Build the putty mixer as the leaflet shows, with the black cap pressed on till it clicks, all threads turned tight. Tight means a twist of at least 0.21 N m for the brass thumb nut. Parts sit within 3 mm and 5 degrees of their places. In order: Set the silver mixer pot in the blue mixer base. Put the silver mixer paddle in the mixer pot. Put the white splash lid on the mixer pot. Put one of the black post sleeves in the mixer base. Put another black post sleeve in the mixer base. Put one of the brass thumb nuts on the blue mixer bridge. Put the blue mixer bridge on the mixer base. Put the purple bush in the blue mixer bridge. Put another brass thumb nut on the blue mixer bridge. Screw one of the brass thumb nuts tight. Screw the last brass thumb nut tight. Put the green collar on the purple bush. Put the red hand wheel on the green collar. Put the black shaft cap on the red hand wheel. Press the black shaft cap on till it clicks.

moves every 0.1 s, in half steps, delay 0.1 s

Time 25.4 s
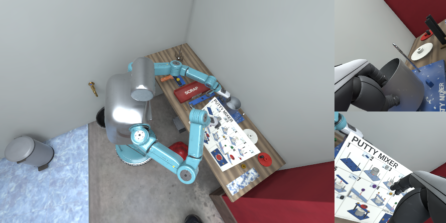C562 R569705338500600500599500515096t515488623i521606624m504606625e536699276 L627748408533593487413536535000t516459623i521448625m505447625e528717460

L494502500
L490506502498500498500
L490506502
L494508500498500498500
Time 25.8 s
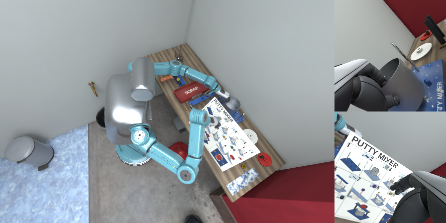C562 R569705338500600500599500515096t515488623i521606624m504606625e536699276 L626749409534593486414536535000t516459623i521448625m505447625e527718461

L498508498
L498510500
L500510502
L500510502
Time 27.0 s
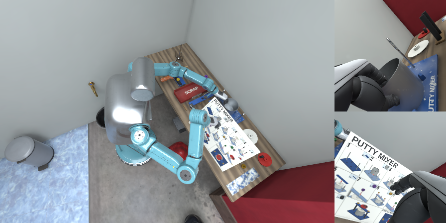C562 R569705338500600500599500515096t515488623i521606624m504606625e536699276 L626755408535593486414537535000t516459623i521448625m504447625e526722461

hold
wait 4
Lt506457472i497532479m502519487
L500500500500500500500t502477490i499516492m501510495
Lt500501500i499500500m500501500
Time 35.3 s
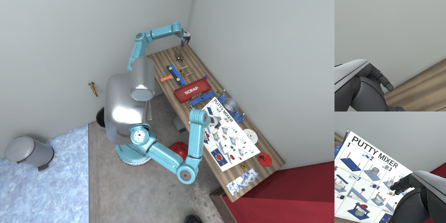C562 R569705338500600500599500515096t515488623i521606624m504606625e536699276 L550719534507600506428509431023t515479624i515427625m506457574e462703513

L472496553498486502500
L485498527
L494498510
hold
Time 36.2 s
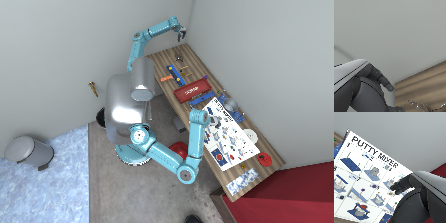C562 R569705338500600500599500515096t515488623i521606624m504606625e536699276 L544719545504600505435507424022t515478624i515428625m506457574e460702514

L506554494t500495499i500505499
L502548496500502500500t501484496i502515496m500500498
L502538498t500497499i500504499m500499500
L500522500t501490498i501510498m500500498
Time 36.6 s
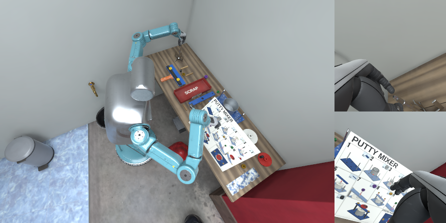C562 R569705338500600500599500515096t515488623i521606624m504606625e536699276 L546730543504600505434507425008t515470624i516436624m506457574e457704514

Lt500509502i499492502m500500501
L500500500
Li499492502
hold
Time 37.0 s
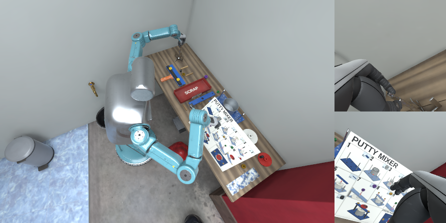C562 R569705338500600500599500515096t515488623i521606624m504606625e536699276 L546733544504600505434507426008t515470624i516436625m506457574e457704514

hold
Lt500496500i500502500
Lt500494500i500505500
Li500505500
Lt500496500i500505500
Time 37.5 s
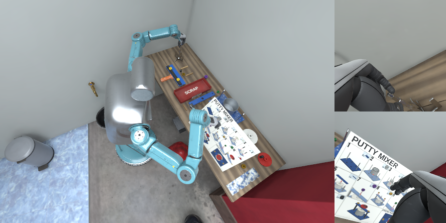C562 R569705338500600500599500515096t515488623i521606624m504606625e536699276 L546733543504600505434507426010t515470624i515435626m506456574e457704514

Lt499496500i500505500
Lt500496500i501505500
Lt500496500i501506500
Lt500496500i501506500
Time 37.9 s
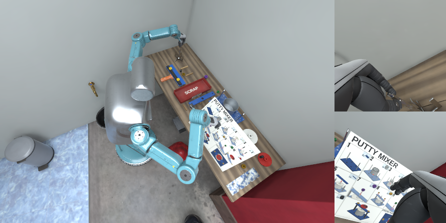C562 R569705338500600500599500515096t515488623i521606624m504606625e536699276 L546733543504600505434507426002t515465624i516441626m506456574e457704514

Lt500496500i500501500
Lt500498500
Lt501491497i502512496m500500499
Lt502483493i504522491m500500497
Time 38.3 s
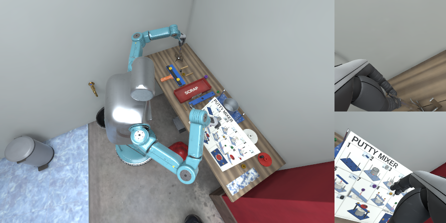C562 R569705338500600500599500515096t515488623i521606624m504606625e536699276 L546732543504600505434507426000t515462625i516443626m506456574e457704514

Lt503476489i505528487
Lt503476489i505526487m500500497
Lt503475489m500500497
Lm500500497
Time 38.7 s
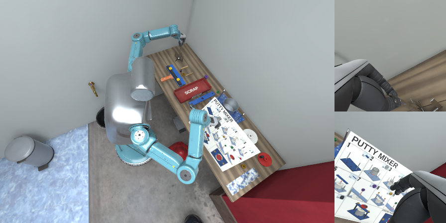C562 R569705338500600500599500515096t515488623i521606624m504606625e536699276 L546733543504600505434507426000t515461624i516446626m506456571e457704514

Lm500500497
hold
L500498500m500500497
L500494500
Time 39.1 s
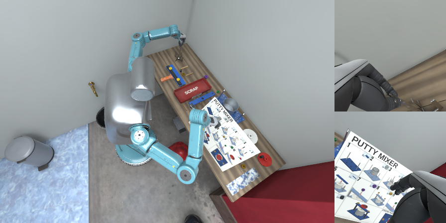C562 R569705338500600500599500515096t515488623i521606624m504606625e536699276 L546733543504600505434507426000t515461624i517446625m506456567e457704514

L500484500
L502472498m500499497
L502456496500498500500
L506438492500494500500
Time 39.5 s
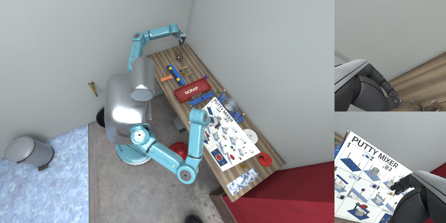C562 R569705338500600500599500515096t515488623i521606624m504606625e536699276 L546729543504600505434507426000t515461624i517446625m506456564e458704514

L511424482500490500500
L519414469500484500500e556482494
L524408459500478500500e569470489
L528402453500474500500e581462482
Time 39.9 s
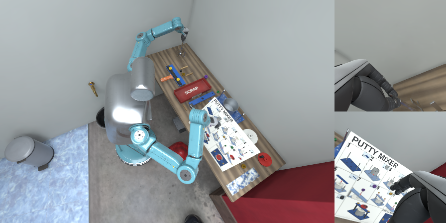C562 R569705338500600500599500515096t515488623i521606624m504606625e536699276 L549713539504600505440507420000t515461624i517446625m506455563e466702513

L528404453500474500500e585460474
L528410455500474500500
L526418459502476500500
L522430463502480500500
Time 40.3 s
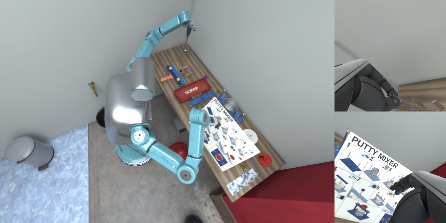C562 R569705338500600500599500515096t515488623i521606624m504606625e536699276 L554694530503600506456507410000t515461624i517446625m506455563e483694508

L517444471500486500500e537454470
L513458481500490500500e517454477
L507472488500492500500e505462484
L504486494
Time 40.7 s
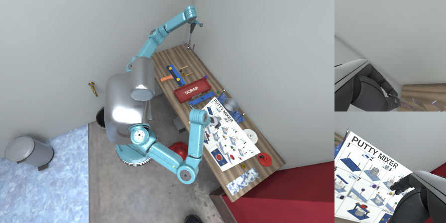C562 R569705338500600500599500515096t515488623i521606624m504606625e536699276 L558683524503600506466507406000t515461624i517446625m506455563e491684502

L504492496
hold
hold
Lt505475489i504525488
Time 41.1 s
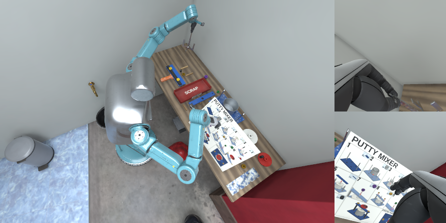C562 R569705338500600500599500515096t515488623i521606624m504606625e536699276 L558682524502600506467507406000t515461624i517446625m506455563e492681500

hold
hold
B500500494
B500500483
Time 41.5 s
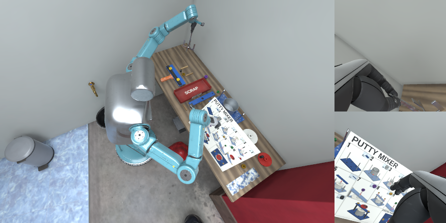C562 R569705338500600500599500515096t515488623i521606624m504606625e536699276 L558682524502600506467507406000t515461624i517446626m506455563e492681500

B500500470
B500500458
B500500448
B500500440
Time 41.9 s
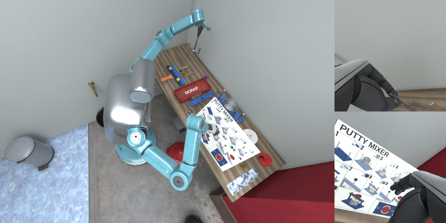C562 R564705326500600500600500505096t515488623i521606624m504606625e528699268 L573682511503600506457507410000t515461624i517446626m506455563e502681496

B500500433
B500500428
B500500424
B500500423
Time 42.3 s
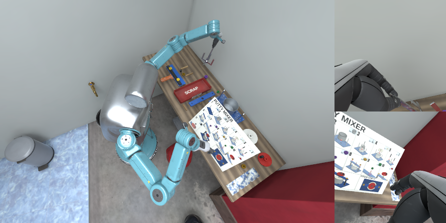C562 R552705302500600501599500484096t515488623i521606624m504606625e505699254 L598682481504600505440507421000t515461624i517446626m506455563e525681482

B500500424
B500500427
B500500432
B500500439
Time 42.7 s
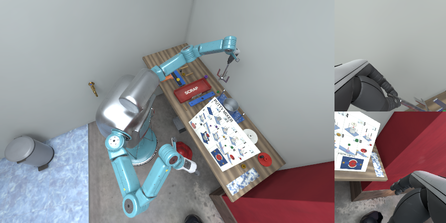C562 R532705279500600501593500462096t515488623i521606624m504606625e475699243 L618682443505600504423507436000t515461624i517446626m506455563e547681460

B500500447
B500500457
B500500468
B500500480
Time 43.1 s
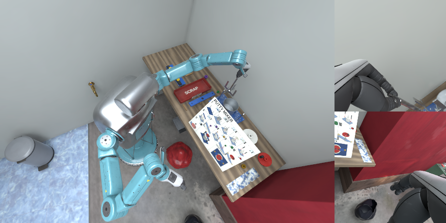C562 R517705266500600501586500449096t515488623i521606624m504606625e453699239 L626682416506600504414507449000t515461624i517446626m506455563e560681442

B500500492
Lt505475488
hold
hold
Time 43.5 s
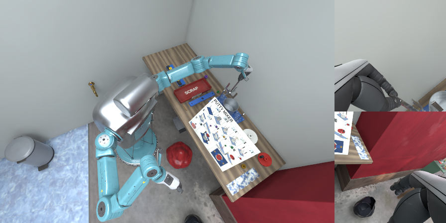C562 R514705265500600501585500447096t515488623i521606624m504606625e448699239 L627682412506600503413507451000t516461624i517446626m506455563e562681437

hold
L502500499
L503504498
L508512494
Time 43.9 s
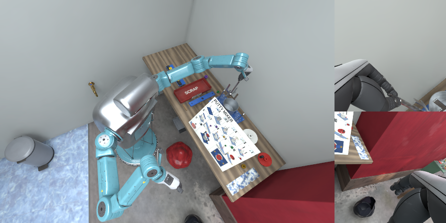C562 R514705265500600501585500447096t515488623i521606624m504606625e448699239 L628683412506600503413507451000t516461624i517446626m506455563e562681438

L513520490
L519528485
L525536483
L529544479
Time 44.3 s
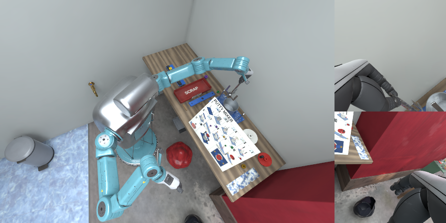C562 R514705265500600501585500447096t515488623i521606624m504606625e448699239 L631687409506600503413507451000t516461624i517446626m506455563e563683437

L531546478
L528544478
L525540480
L519532485
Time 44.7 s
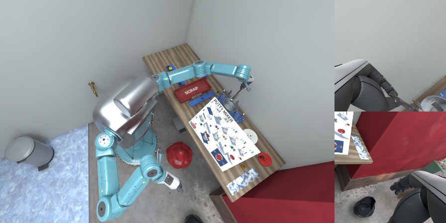C562 R514705265500600501585500447096t515488623i521606624m504606625e448699239 L637697405506600503413507451000t516461624i517446626m506455563e565687434

L513522490
L508512494
L503506498
L502502499
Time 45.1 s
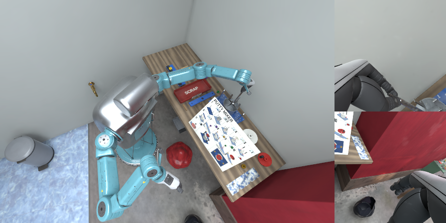C562 R514705265500600501585500447096t515488623i521606624m504606625e448699239 L639702403506600503413507451000t516461624i517446626m506455563e566689432

hold
hold
hold
hold
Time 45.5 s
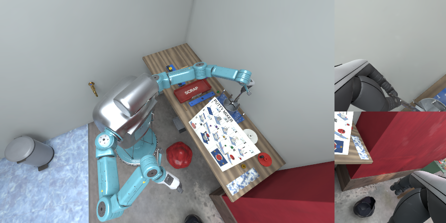C562 R514705265500600501585500447096t515488623i521606624m504606625e448699239 L640702403506600503413507451000t516461624i517446626m506455563e566690432

hold
L498496501
hold
hold
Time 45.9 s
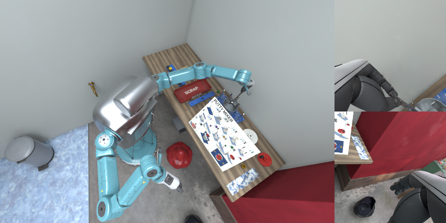C562 R514705265500600501585500447096t515488623i521606624m504606625e448699239 L640702403506600503413507451000t516461624i517446626m506455563e566690432

hold
L500502500
L500506500500498500500
L502514503500496500500
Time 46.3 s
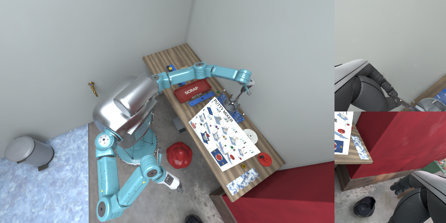C562 R514705265500600501585500447096t515488623i521606624m504606625e448699239 L640702403506600503413507451000t516461624i517446626m506455563e566690432

L504520505500496500500
L504532505500496500500
L504538505500494500500
L501548504e498518517
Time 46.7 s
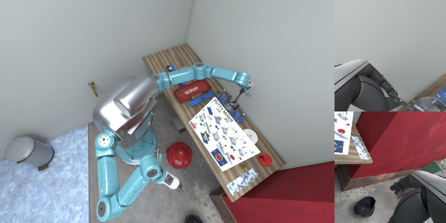C562 R514705265500600501585500447096t515488623i521606624m504606625e448699239 L640708404506600503415507448000t516461624i517446626m506455563e566692433

L501550502
L500550500
L500542500
L500534500
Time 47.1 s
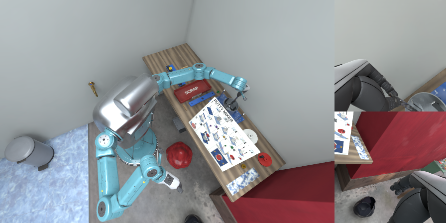C562 R514705265500600501585500447096t515488623i521606624m504606625e448699239 L641718404506600504416507447000t516461624i517446626m506455563e566696436

L500524500
L498516501
L498508501
hold
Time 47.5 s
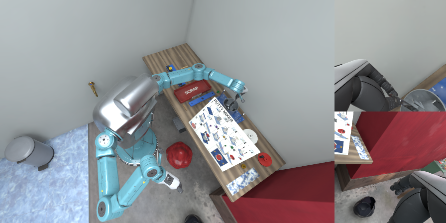C562 R514705265500600501585500447096t515488623i521606624m504606625e448699239 L641723405506600504416507447000t516461624i517446626m506455563e566699438

hold
hold
L499500498
L500504497
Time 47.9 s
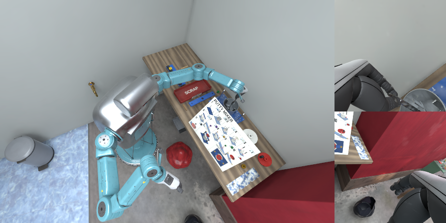C562 R514705265500600501585500447096t515488623i521606624m504606625e448699239 L641723405506600504416507447000t516461624i517446626m506455563e566699438

L502510499
L500510500
L500510500
L500508500
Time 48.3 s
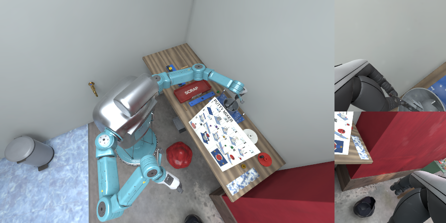C562 R514705265500600501585500447096t515488623i521606624m504606625e448699239 L641725404506600504416507447000t516461624i517446626m506455563e566700438

L500510500
L500510500
L500510500t505476489
L500510500
